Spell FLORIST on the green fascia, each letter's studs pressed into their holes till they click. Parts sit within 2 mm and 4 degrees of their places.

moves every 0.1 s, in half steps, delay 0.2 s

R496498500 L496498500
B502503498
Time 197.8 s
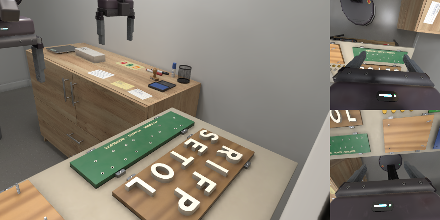C527 R426551363500600500437500422110e348454349 L462545456500600500563500578110e400464498

B506510494
B511520489
B517530484
B522538479
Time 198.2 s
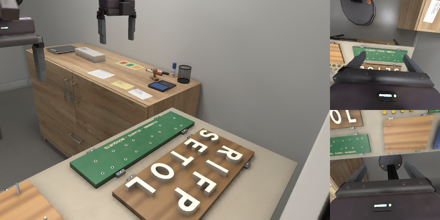C527 R427551363500600500436500423110e350454350 L464544455500600500564500577110e402464498

B525543476
B527545474
B528546473
B527545474
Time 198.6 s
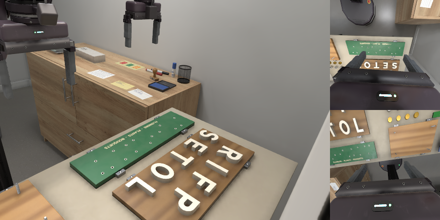C527 R444551363499600500431500428110e363454355 L488545453499600500569500573110e425464499

B524541476
B521536479
B517529483
B512520488
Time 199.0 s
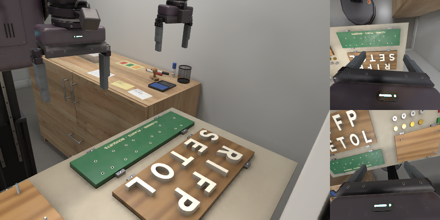C527 R461551362499600500425500433110e380454360 L511545448499600500574500567110e453464499

B506511494
hold
hold
hold
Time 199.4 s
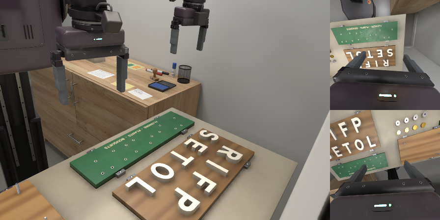C527 R468551361499600500423499436110e388453362 L521545445499600500576500565110e466464498

hold
hold
hold
hold
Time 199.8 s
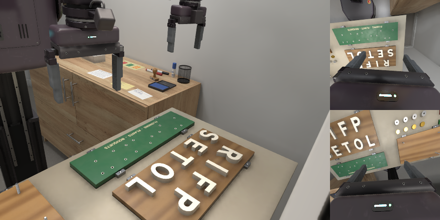C527 R466551361500600500423500436110e388454362 L519544446500600500576500565110e466464498

hold
hold
hold
R498494500 L498494500
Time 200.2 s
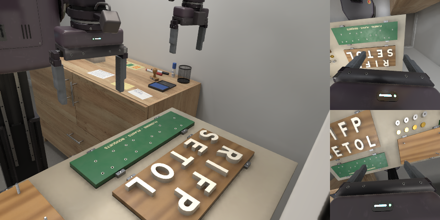C527 R467551361500600500423500436110e388454362 L520545446499600500576500565110e467464498

R500482500e508486502 L500482500e506482496
R498468500e506468500 L498468502e506466496
R496460502e506462500 L496460502e504458498
R494464502e506466500 L494462500e506464496
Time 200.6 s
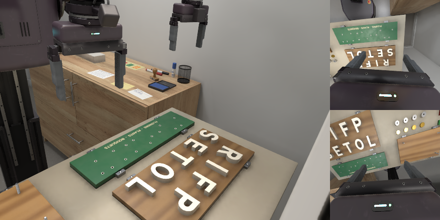C527 R467548361500600500423500436110e388452362 L520542446500600500576500565110e467462498

R494474500e506478500 L494472500e506474496
hold
R498498500
hold
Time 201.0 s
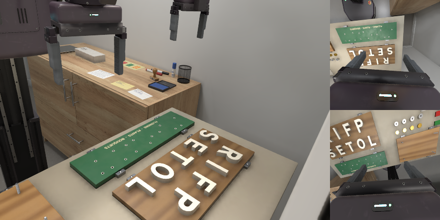C527 R467542361500600500423500436110e388444362 L520535446500600500576500565110e467454498

hold
hold
hold
L496500502498500500500
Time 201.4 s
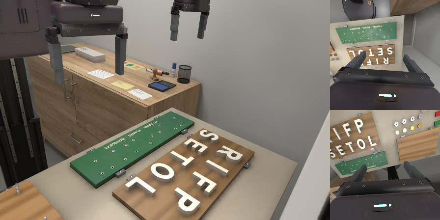C527 R467542361500600500423500436110e388444362 L520535446500600500576500565110e467455498

L502504502496500502500
L506510502492500504500
L508518502488500503500e517530519
L510524503486500505500e523542525
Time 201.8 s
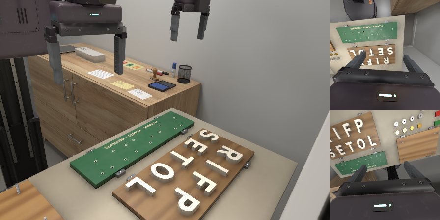C527 R467542361500600500423500436110e388444362 L521536446499600498576502565110e467455499

L512532503484502507500e525546524
L512542499482504507500e527554524
L511550491479504509500e531562522
L509558485477506509500e535570518
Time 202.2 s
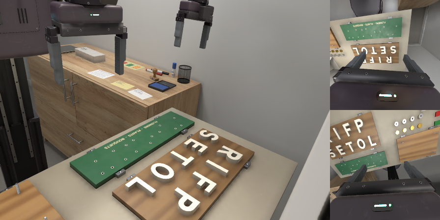C527 R467542361500600500423500436110e388444362 L524543446494599486576514563110e470463504

L507568476477510509500e539576512
L504576464477514511500e546582503
L499580454479516511500e551586491
L493584442481520509500e553588479
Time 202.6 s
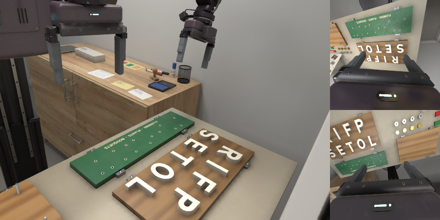C527 R467542361500600500423500436110e388444362 L527558442484594470579530554110e477479509

L486584429484524507500e554584469
L481582421486528503500e555576455
L477578414488532501500
L473574410490534499500e554564431
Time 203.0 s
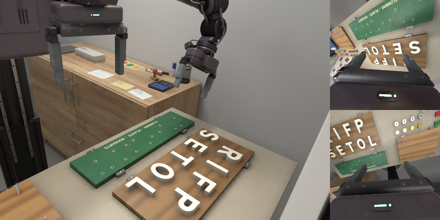C527 R467542361500600500423500436110e388444362 L526577428472587461583543535110e488497505

L471568410492538496500e549548421
L475554410495540490500e549532411
L477546416499542486500e544520404
L482540425503542482500e536508402
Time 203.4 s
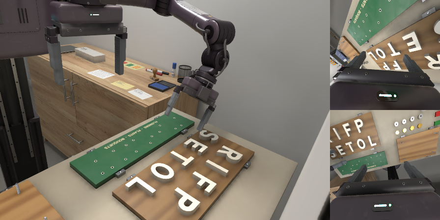C527 R467542361500600500423500436110e388444362 L521593407462585464590543506110e500511490

L494530434503542478500e530496402
L504520440505540476500e522486403
L513510447506538474500e518482407
L523500455506536472500e511474417
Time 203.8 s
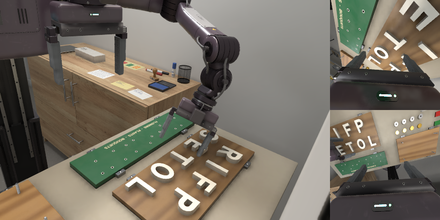C527 R467542361500600500423500436110e388444362 L519602391464591478592530477110e508512469

L530492462508534472500e503468420
L534486466508530472500e498468428
L536482472508526474500e494468436
L533478476507522476500e493472446
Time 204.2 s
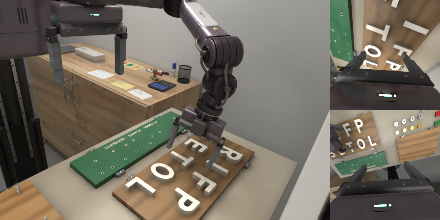C527 R467542361500600500423500436110e388444362 L525602381479597491587514453110e510506451

L531476482507518480500e493476455
L527478486505514484500e492476463
L519484489503510488500
L510490495502506492500
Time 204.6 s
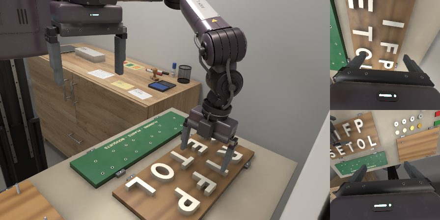C527 R467542361500600500423500436110e388444362 L533598376495600499579503439110e508500440

L502494500
L498496500500500498500
hold
hold
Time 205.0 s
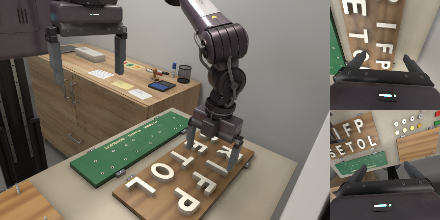C527 R467542361500600500423500436110e388444362 L536596374500600500577500436110e508497437

hold
L496498502
hold
L494496504
hold
L494496502
hold
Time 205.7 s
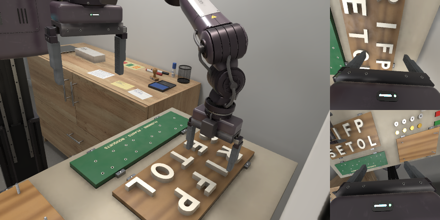C527 R467542361500600500423500436110e388444362 L536596374500600500577500436110e508497438

hold
L498514500500500500474
L498532502
L498554502
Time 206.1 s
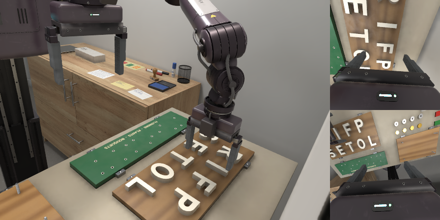C527 R467542361500600500423500436110e388444362 L535596375500600500577500436110e508497438

L496570502
L496568502
L498554500
L498538500
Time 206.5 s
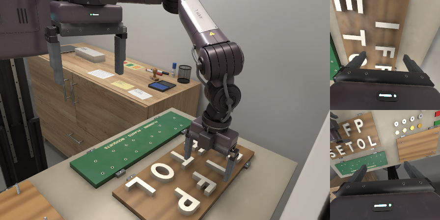C527 R467542361500600500423500436110e388444362 L535607375500600500577500436110e508503435

L496526502
L496514502
L496506500
hold
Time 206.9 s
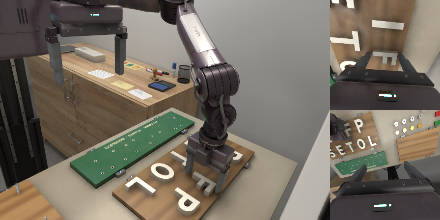C527 R467542361500600500423500436110e388444362 L535617375500600500577500436084e507509432

hold
L498496502500500500471
hold
L496498502
L496498502
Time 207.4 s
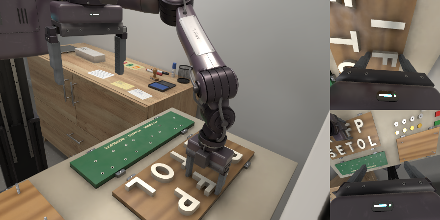C527 R467542361500600500423500436110e388444362 L535618374500600500577500436084e507510432

hold
hold
hold
hold
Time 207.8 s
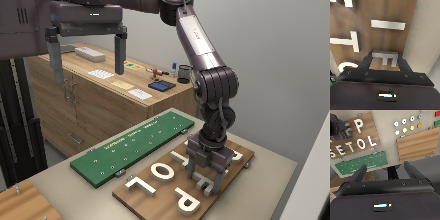C527 R467542361500600500423500436110e388444362 L535619375500600500577500436069e507510432

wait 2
L496490502
R494498500 L496480502
R485498491 L496470500e500484496
R471498480 L496462504e504476500
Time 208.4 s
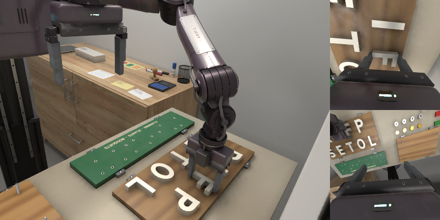C527 R467542361500600500423500436110e388444362 L535617375500600500577500436069e507509433

R454498465 L492456526
R443498455 L489456551
R437498452 L485472581
R435498452 L482488601
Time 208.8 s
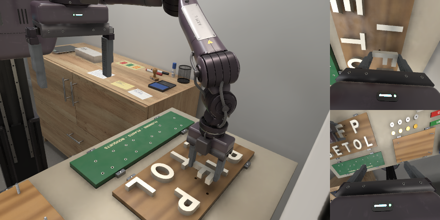C527 R460542355500600500423500436110e384442360 L535609378500600500577500436069e508504437

R442498458 L481498609
R454498465 L484498607e492512598
R467500474 L484498605e484514599
R479500483 L482498607
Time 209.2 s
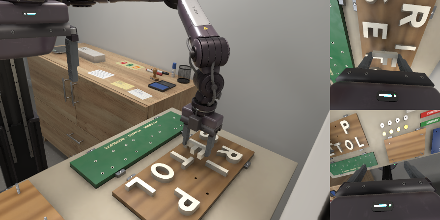C527 R448542345500600500423500436110e373439356 L531607401500600500577500436069e509501459

R488500491 L482498607
L484500607
R496498500 L484498607
L482498605
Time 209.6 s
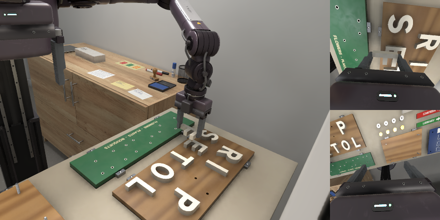C527 R444542342500600500423500436110e370438355 L528607424500600500577500436069e503504483

L482498603e443514575
L482498597
L485504581
L488510563
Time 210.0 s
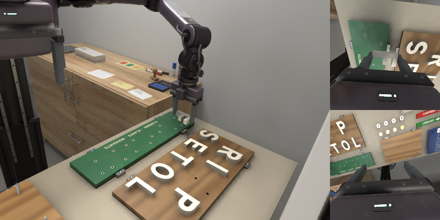C527 R444541342500600500423500436110e370438355 L525607448500600500577500436069e490509503

L494514538
L495514516
L496508506
hold
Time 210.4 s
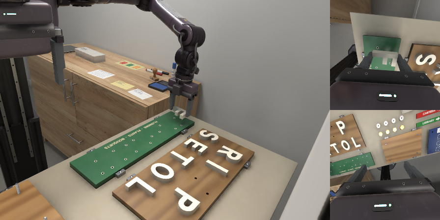C527 R444542342500600500423500436110e370438355 L523610460500600500577500436069e481510512

hold
hold
L498498500
hold
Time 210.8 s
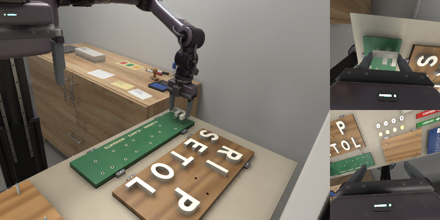C527 R444542342500600500423500436110e370438355 L523610460500600500577500436069e481510512

R494498500
hold
hold
hold
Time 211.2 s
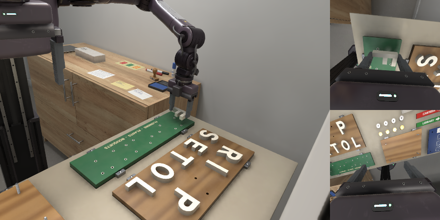C527 R444542342500600500423500436110e370438355 L523611460500600500577500436069e481510512

R496498502 L496506500496498504500
L496514498492498508500
L498516498492498506500
L498514500
L496512502500500500500
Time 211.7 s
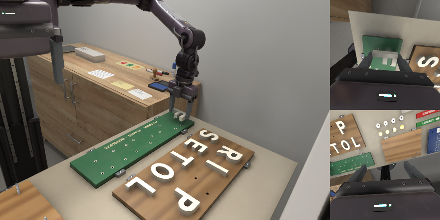C527 R444541342500600500423500436110e370438355 L523612460497600497578501437069e482510512

L496508500
L498506500
L498506500
hold
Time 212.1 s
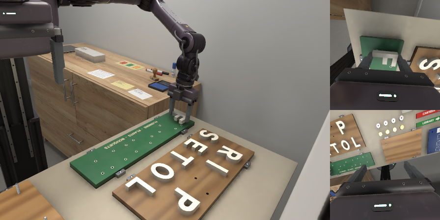C527 R444541342500600500423500436110e370438355 L523616460496600495578500437069e483510511

hold
hold
hold
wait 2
L498496498
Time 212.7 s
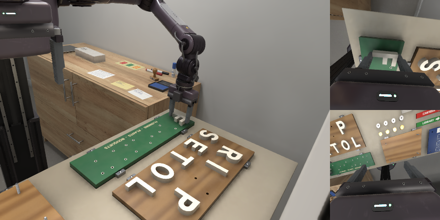C527 R444541342500600500423500436110e370438355 L523617460496600495578500437069e483509510

hold
L498498500
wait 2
L498504500
L498510500
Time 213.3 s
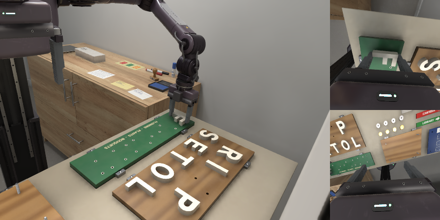C527 R444541342500600500423500436110e370438355 L523616460496600495578500437069e483509510

L498514500
L496516500
L498522500
L498526500
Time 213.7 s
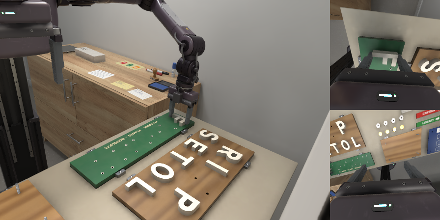C527 R443541342500600500423500436110e370438355 L523618460496600495578500437069e484509510

hold
hold
hold
L498514500
L498504500
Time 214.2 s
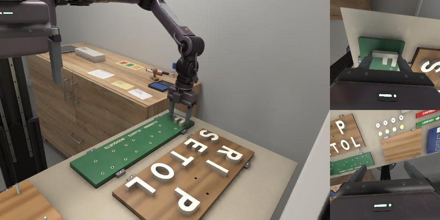C527 R443541342500600500423500436110e371438355 L523618460496600495578500437069e485509509

L498498500
L498494498
hold
L498494498
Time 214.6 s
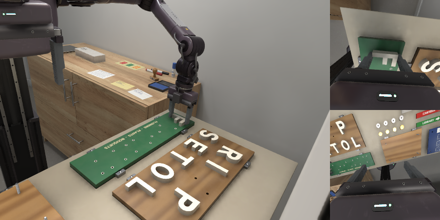C527 R444542342500600500423500436110e370438355 L523618460496600495578500437069e484509510

hold
hold
L498496498
L498500498500500500515
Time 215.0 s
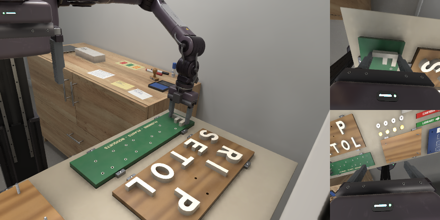C527 R444541342500600500423500436110e370438355 L523618460496600495578500437069e484509510

hold
hold
hold
hold
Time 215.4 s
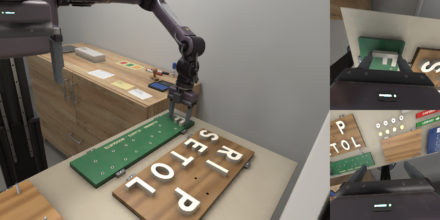C527 R443541342500600500423500436110e370438355 L523618460495600495578501437069e484509509

hold
L494494504
L496474502
L496456496
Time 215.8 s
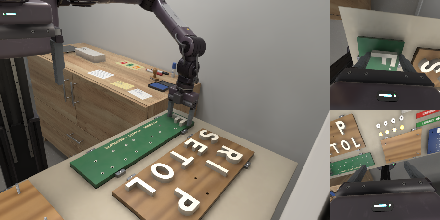C527 R444542342500600500423500436110e370438355 L524618459495600495578501437084e485509509

L489452475
L481460449500502498500
L473476422502502498500
L468490404
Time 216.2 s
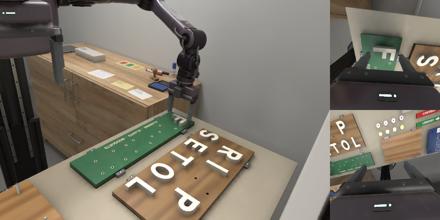C527 R444541342500600500423500436110e370438355 L523611457495600495578501437084e482509511

L466496396502500498500
L466498396
L466498398
L464498400500500498500
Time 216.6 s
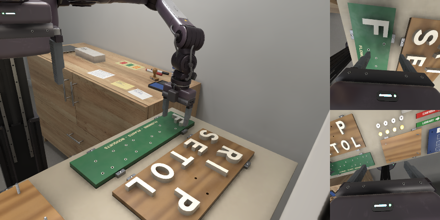C527 R444542342500600500423500436110e370438355 L516608437497600497577501437084e493507501

L464498400
L464498398e542492394
L466498396502502500500e535492388
L466498396502502498500e527496385
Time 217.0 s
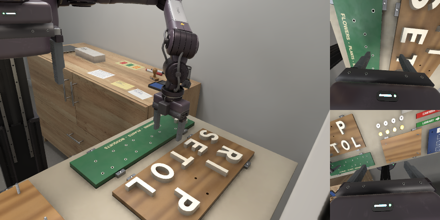C527 R444541342500600500423500436110e370438355 L509608414498600498578500437084e504506482

L464498398
L466496400500500498500
L466496402
L467500408500500498500
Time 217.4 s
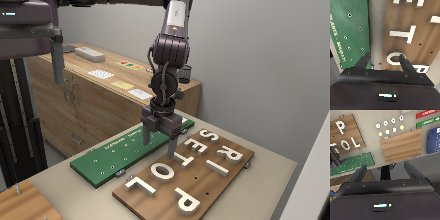C527 R444542341500600500423500436110e370438355 L502608391499600499577501436084e510505457

L473506422
L479510441
L486514465e489506451
L493516488500500500500
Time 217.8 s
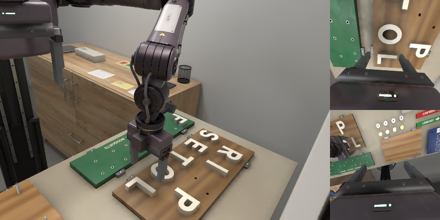C527 R444541342500600500423500436110e370438355 L496608370500600500577500436084e508507436

L498508498
hold
hold
hold
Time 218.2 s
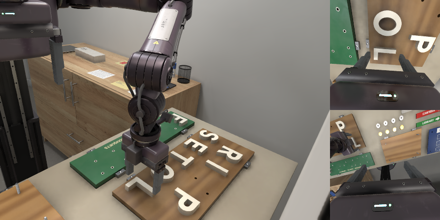C527 R444541342500600500423500436110e369438355 L494612365500600500577500436084e506508430

L498512502
L498524504500500498500
L498526504
L498522502
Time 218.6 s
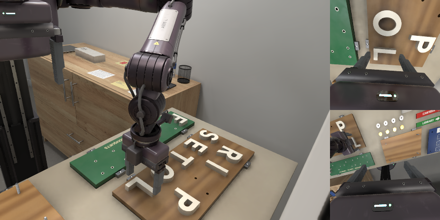C527 R444541342500600500423500436110e369438355 L494613365500600500577500436084e506509430

L498514500
L496508500
hold
hold
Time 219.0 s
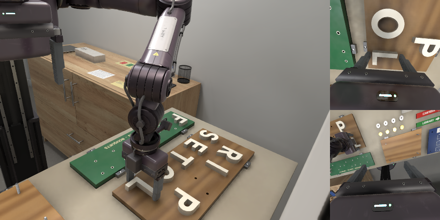C527 R444541342500600500423500436110e369438355 L495618366500600500577500436084e506512429

L498498502500500500471
hold
hold
hold
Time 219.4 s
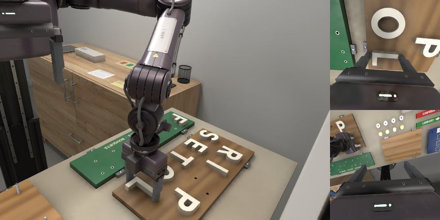C527 R444541342500600500423500436110e369438355 L494619366500600500577500436084e506512429

hold
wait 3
L498490500
L498480500
L496470500
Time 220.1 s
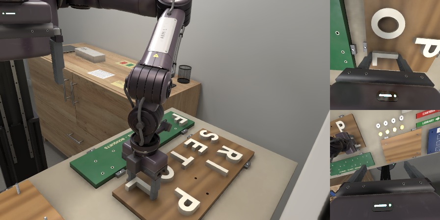C527 R444541342500600500423500436110e369438355 L495619366500600500577500436069e506512429

L498464506
L504458526
L509458553
L515472579
